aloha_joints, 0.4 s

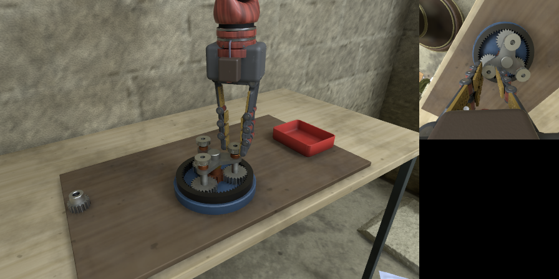R joints 14 17 34 98 0 31 -111, 530 -123 121, 0 0 -100, 99 13 0, 27. Torso joints 262. Base. Camera 349 308 367, 43 -78 -46, -88 -47 -3
[0.243, 0.291, 0.598, 1.718, 0.001, 0.533, -1.943, 0.20, 0.262, 0.000, 0.000, 0.000]

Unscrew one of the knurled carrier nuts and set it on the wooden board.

[0.242, 0.287, 0.600, 1.721, -0.005, 0.528, -2.833, 0.28, 0.262, 0.000, 0.000, 0.000]
